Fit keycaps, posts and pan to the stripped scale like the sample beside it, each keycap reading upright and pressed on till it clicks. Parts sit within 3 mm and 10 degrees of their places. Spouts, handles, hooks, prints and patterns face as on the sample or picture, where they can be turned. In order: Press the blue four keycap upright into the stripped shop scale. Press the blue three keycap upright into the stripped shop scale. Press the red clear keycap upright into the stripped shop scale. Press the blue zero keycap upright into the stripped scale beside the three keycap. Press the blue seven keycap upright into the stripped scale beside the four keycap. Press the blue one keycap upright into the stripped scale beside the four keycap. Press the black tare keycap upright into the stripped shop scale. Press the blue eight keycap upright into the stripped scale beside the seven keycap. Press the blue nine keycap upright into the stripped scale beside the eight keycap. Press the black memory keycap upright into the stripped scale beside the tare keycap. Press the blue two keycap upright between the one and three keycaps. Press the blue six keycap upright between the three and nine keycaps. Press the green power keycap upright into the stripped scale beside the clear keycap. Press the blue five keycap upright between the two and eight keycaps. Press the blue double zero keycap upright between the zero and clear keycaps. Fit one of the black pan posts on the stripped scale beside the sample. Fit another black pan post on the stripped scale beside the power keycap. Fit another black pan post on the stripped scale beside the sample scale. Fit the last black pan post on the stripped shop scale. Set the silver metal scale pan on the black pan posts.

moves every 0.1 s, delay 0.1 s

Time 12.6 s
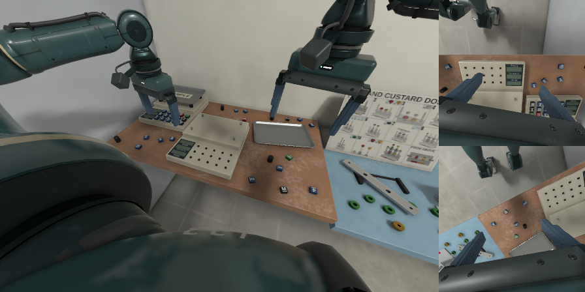C544 R545548315501600499416501554110e592503258 L456565346500600501416500554110e394521306

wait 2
L500501501500499500500
L499501502500498499500
L499502503501497498500
L500504504501496497500
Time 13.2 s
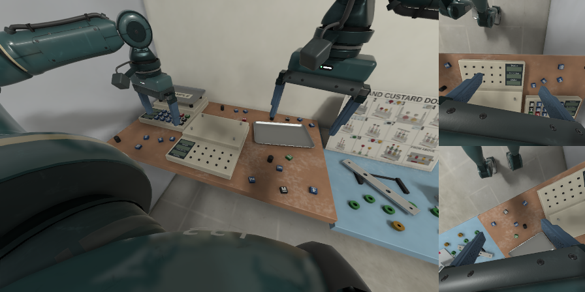C544 R545548315500600499416501554110e592503258 L456565347502600501414501551110e393523306

L500504505501495496500
L501505507501494496500
L503506508501494495500
L505507508501494495500e499518503
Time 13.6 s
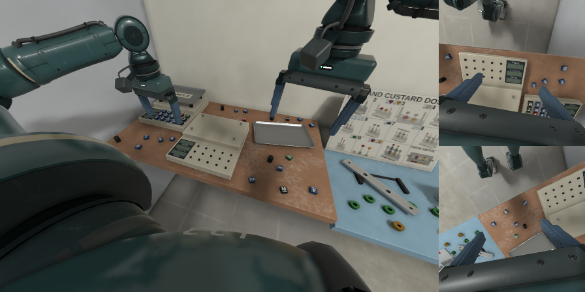C544 R545548315500600499416501554110e592503258 L457567349508600503410506544110e392529307

L508507509501494495500e501524507
L512508510501494495500e504525508
L516507510502495494500e506523510
L520506510502495494500e510524514
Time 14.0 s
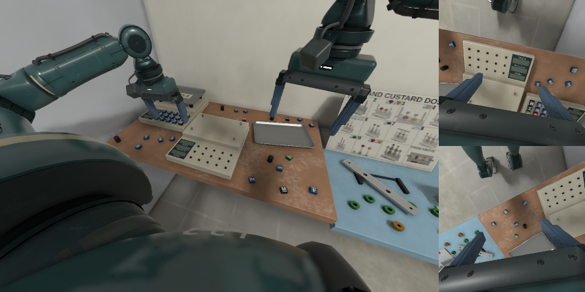C544 R545548315501600499416501554110e592503258 L462571354516598506408513536110e394540310

L524504511502496495500e513519516
L528501511503497496500e516513518
L531499511504498496500e520510520
L533496510504498497500e522507521
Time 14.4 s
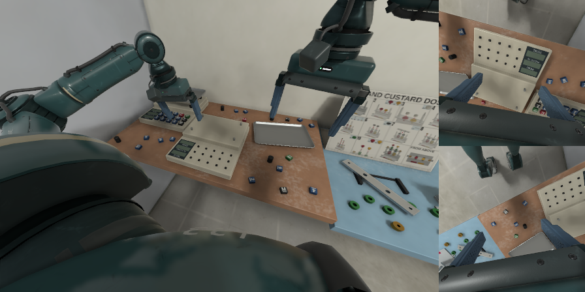C544 R545548315501600499416501554110e592503258 L474571359522597511407518533110e401547318

L535492509505499498500e524505521
L536489508506500498500e524500520
L536487507507500499500e524494519
L535484506509500500500e525491518
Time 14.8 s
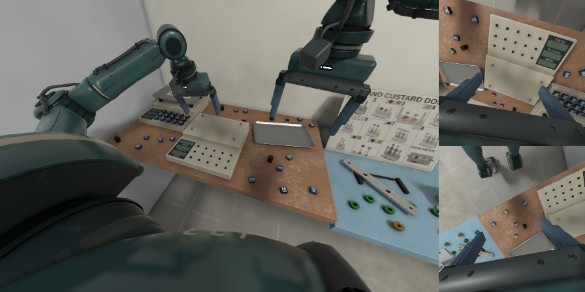C544 R545548315501600499416501554110e592503258 L490566362524595520407517533110e412546328

L533482505509500500500e525486516
L531481504509500500500e524484514
L528480504510500501500e523483513
L525480503510499501500e522481509
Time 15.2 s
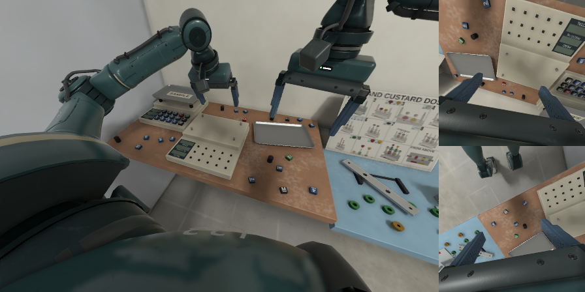C544 R545548315501600499416501554110e592503258 L505557365522591536407509535110e424540334

L522480502509499501500e519480507
L518481501509499501500e516482505
L515483501508499501500e515484504
L513485501507500501500e511484502
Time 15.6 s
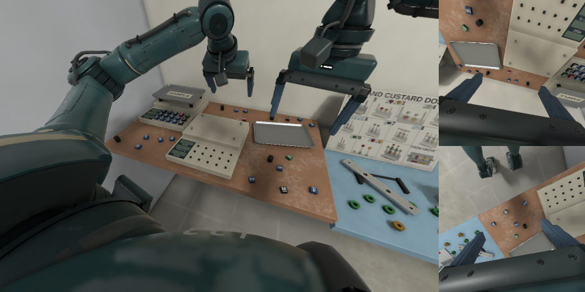C544 R545548315501600499416501554110e592503258 L512550365520586547406504534110e431532337

L510488501506500501500e509487501
L506491501505499501500e506490500
L504494501503499500500
L502497500
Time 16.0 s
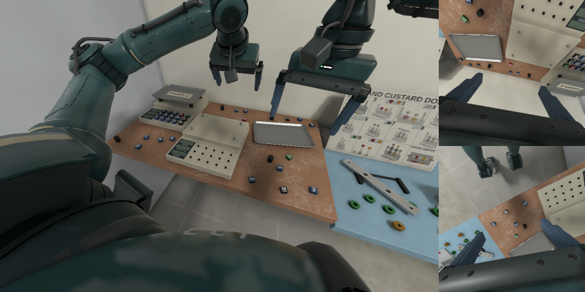C544 R545548315500600499416501554110e592503258 L516545365519583553406500533110e435527337

hold
hold
L500496500500500500460
L500490500500500500460
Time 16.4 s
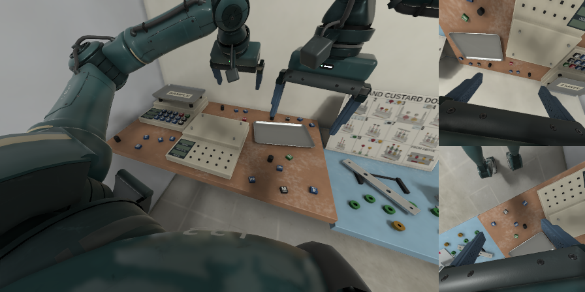C544 R545548315501600499416501554110e592503257 L516544365519583553406500533104e435526337

L500483500500501500460
L500479500500500500460
L500482500500500500460
L500488500500500500460
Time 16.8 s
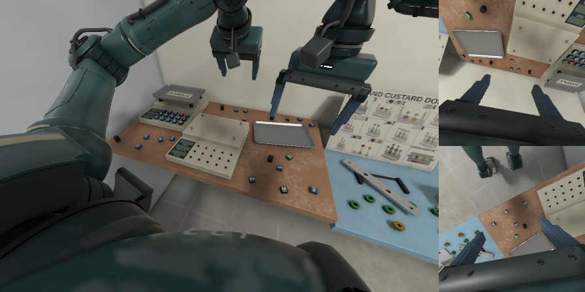C544 R545548315501600499416501554110e592503258 L516536365519583553406500534072e437523337

L500494500500500500462
hold
hold
hold
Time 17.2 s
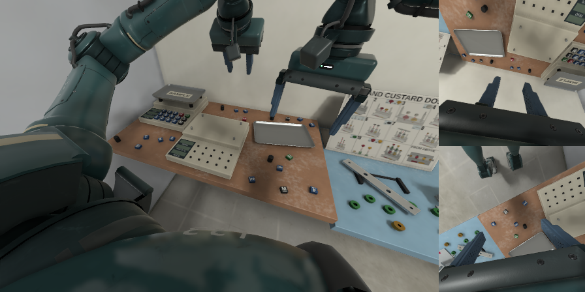C544 R545548315501600499416501554110e592503258 L516535365519583553406500534036e437523337

R503496499500501500460 L501502498500501501496
R507491497500502500460 L502505496499503503500
R517488493500505500460 L504513491498507506500
R528487490500508500460 L506523487496510507500
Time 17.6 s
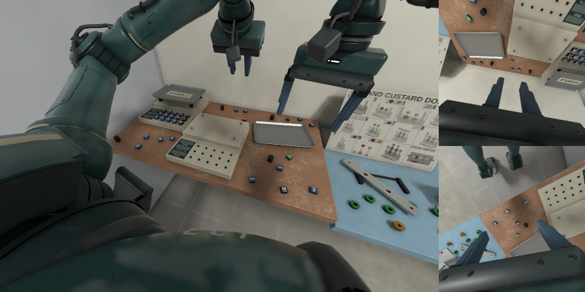C544 R548544313501600499418501557086e594502255 L517538363518584551408496539032e438523337

R539486486500512500460 L507531483495512509500
R544487483500514500460 L508536481495514510500
R542489484500512500466e523497473 L508539480495515510500e506509503
R535492487500510500500e517497477 L508540480494515509500e506510503
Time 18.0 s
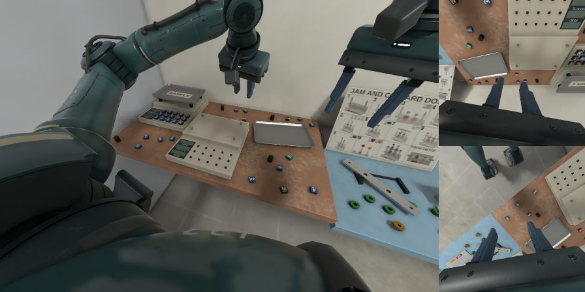C544 R568539306500600500431500573045e604501244 L520556354514591539421486560032e440528339

R523495491500507500500 L508541480494515509500e508511503
R514498495500504500500 L508541480494515508500
R507499498500502500500 L508541480493516508500
L508542481493516507500
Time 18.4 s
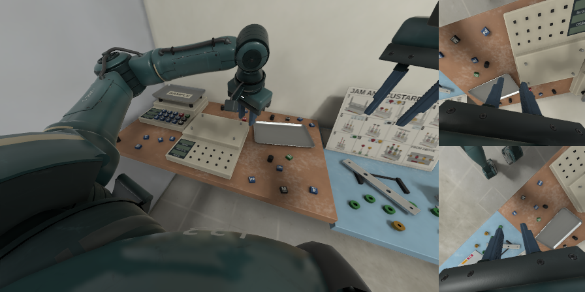C544 R574537304500600500436500577034e608501239 L524572347510595529437484576032e444533340

L508542481493516507500
L508542480493516506500
L508543480493516506500
L507543480493516505500
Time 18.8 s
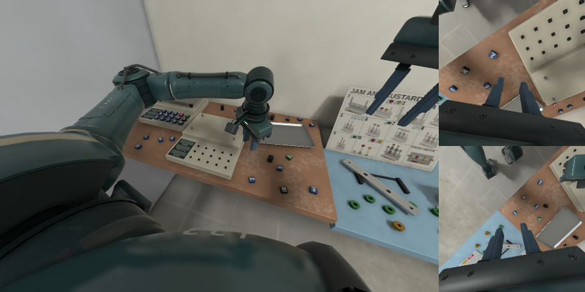C544 R574537304500600500436500577034e608501239 L527591338505598516460487591032e450542341

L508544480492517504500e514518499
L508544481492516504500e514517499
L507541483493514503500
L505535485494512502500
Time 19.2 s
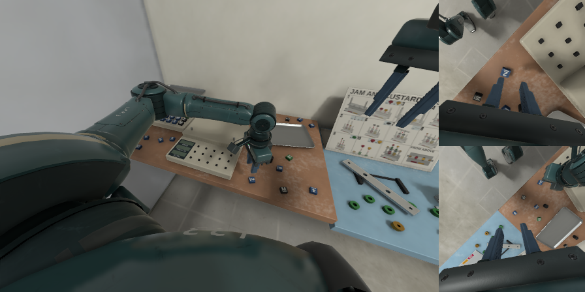C544 R574538304500600500436500577034e608501239 L531610330501600504483496599032e456550341

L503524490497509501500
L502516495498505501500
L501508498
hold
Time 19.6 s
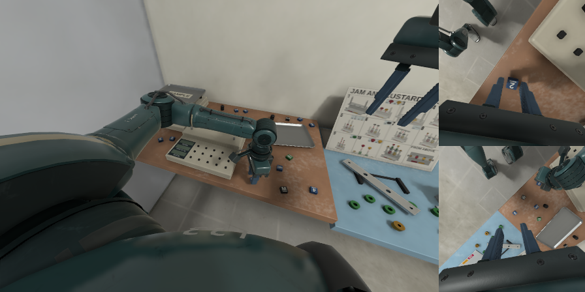C544 R574537304500600500436500577034e608501239 L532618327500600500493500600032e458555340

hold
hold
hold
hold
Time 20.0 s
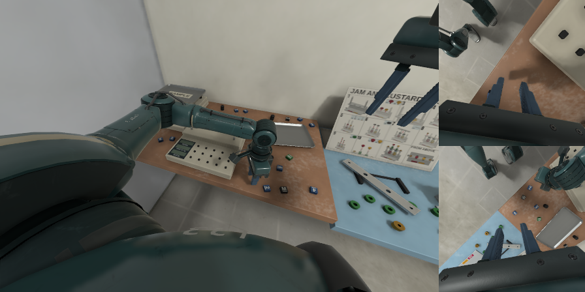C544 R574537304500600500436500576034e608501239 L532618327500600500492500600032e458555340

hold
R500502500500504500500 L496493500
R501505501500508500500 L491486499
R503511502500514500500 L480476498
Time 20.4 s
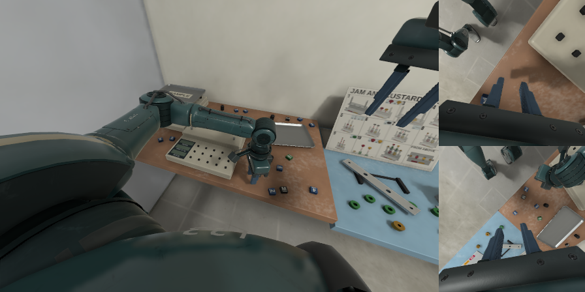C544 R574538304500600500440500580034e608501239 L530615327500600500492500600032e456553340

R504519504500521500500 L470468497
R505526505500528500500 L464464497
R506532505500532500500 L461463497
R506535506500534500500e504506500 L460463497e460479493
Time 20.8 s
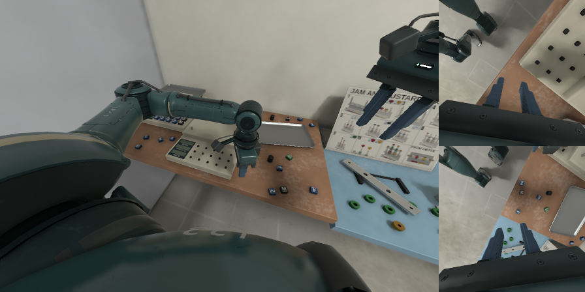C544 R576550306500600500476500597034e610504240 L515600325500600500492500600032e441546340

R506535506500535501500e503505501 L459463496
R506535506500535500500 L458464496
R506536506500535500500 L459464496
R506537506501535500500 L459464496
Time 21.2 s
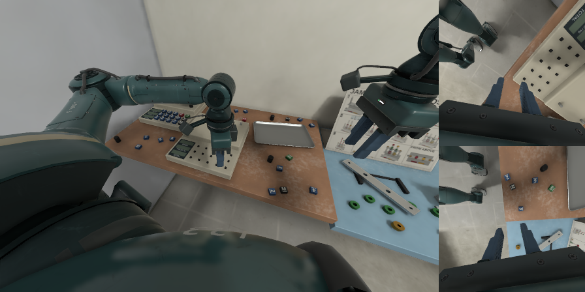C544 R579568309500600500536500593034e611508241 L494582323500600500492500600032e422539334

R506537505501535500500 L458464496
R506537505500535500500 L458464496
R506537506500535500500e499509508 L458464497
R506537506500535500500e498509508 L460466497
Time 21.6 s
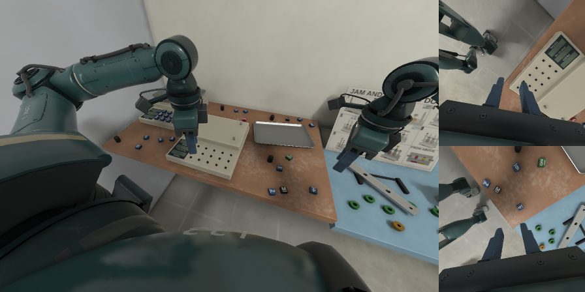C544 R581583311500600500575500567034e611513244 L478568322500600500492500600032e406535323

R506537506500535501500e499512508 L463469497500501500500
R507537506501535500500 L472477498
R507538506500535500500 L483486499
R506539506500535500500 L493493500
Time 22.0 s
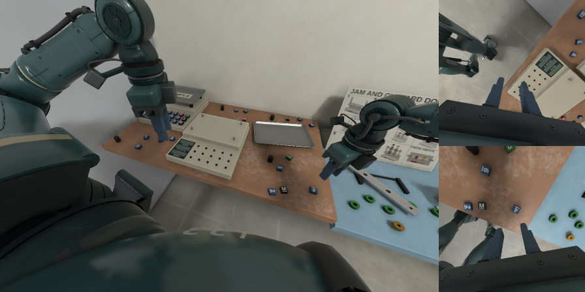C544 R584602314500600499599500512034e611519248 L465558320500600500493500600032e397535315

R506538506500534500500 L498498500
R505533505501530500500
R504528504501524500500
R503521502500516500500
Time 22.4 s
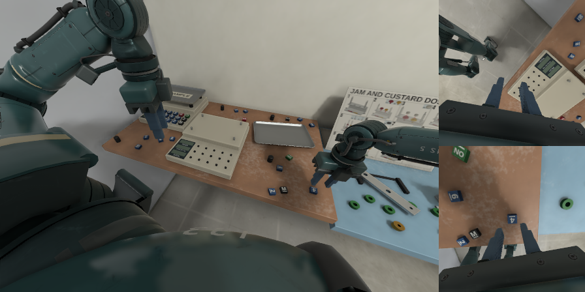C544 R586616316500600500596500471034e609526252 L465558320500600500493500600032e397535315

R502513501500510500500
R501506501
hold
R500500500500500500500
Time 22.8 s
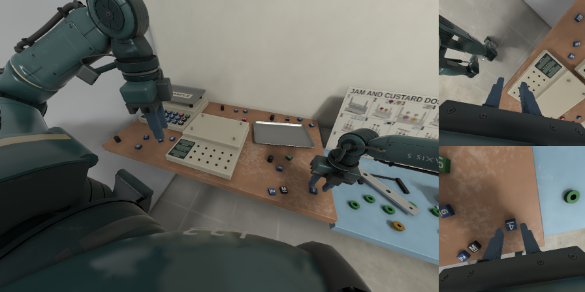C544 R587618316500600500594500465034e609528253 L465558320500600500493500600032e397535315

hold
R500500500
R500504500
R499509501
R499512501
R500512500
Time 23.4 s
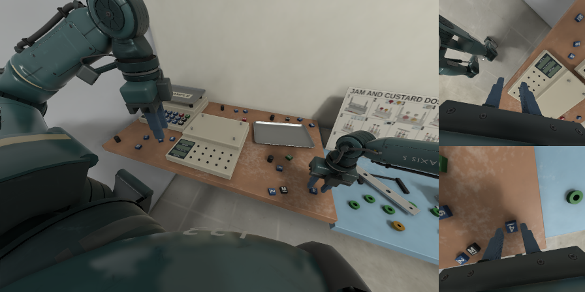C544 R586621316500600500594500465034e608530254 L465558320500600500493500600032e397535315

R500509500
R500506500
hold
R500501500
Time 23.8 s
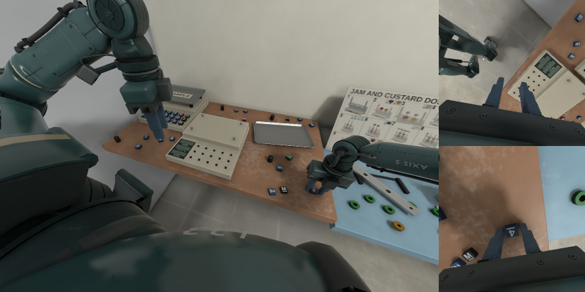C544 R586624316500600500594500465034e608532255 L465558320500600500493500600032e397535315

R500500501500500500476
hold
R500500500
hold
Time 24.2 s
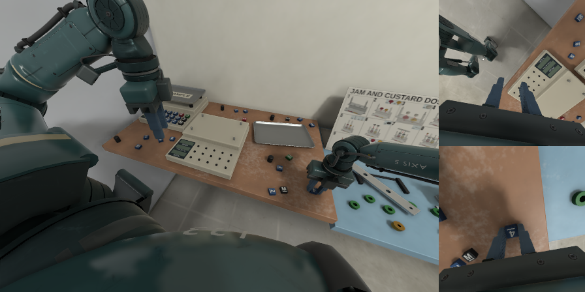C544 R586624317500600500594500465022e608532255 L465558320500600500493500600032e397535315

hold
hold
R500494500
R500486500e500489498
R500473500e501481495
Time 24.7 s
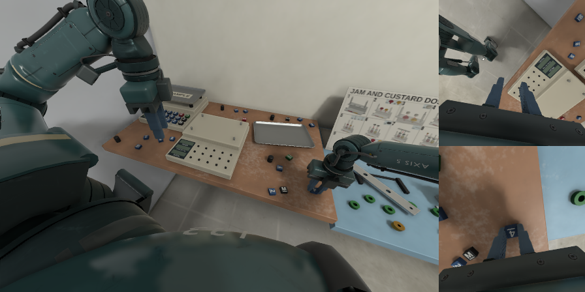C544 R586620316500600500594500465022e608530254 L465558320500600500493500600032e397535315

R500463500
R500458500
R499460499
R499470500
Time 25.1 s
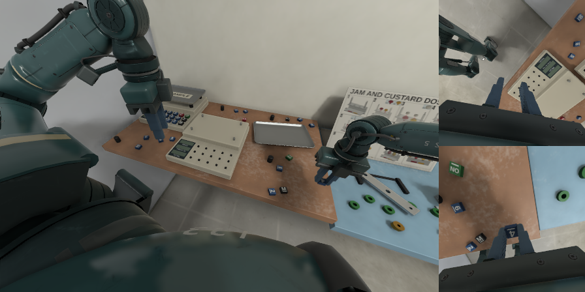C544 R586604316500600500594500465022e609520251 L465558320500600500493500600032e397535314

R500482500
R500492500
R500498500
hold
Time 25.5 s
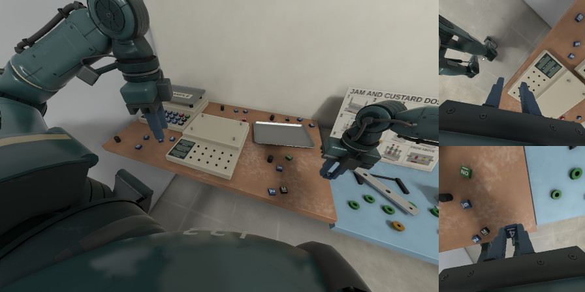C544 R586600316500600500594500465022e609518250 L465558320500600500493500600032e397535314

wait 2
B501501503
B505503510
B510505520
B514508532
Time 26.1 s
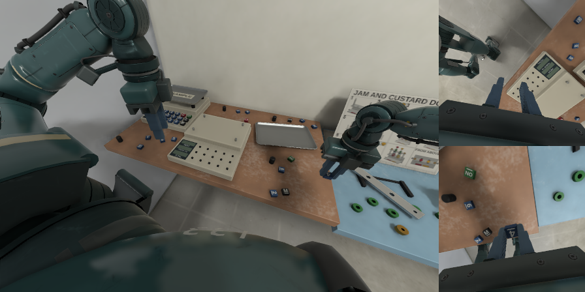C544 R586600316500600500594500465022e609518250 L465558320500600500493500600032e397535315

B519512542
B523515551
B526517559
B529519565
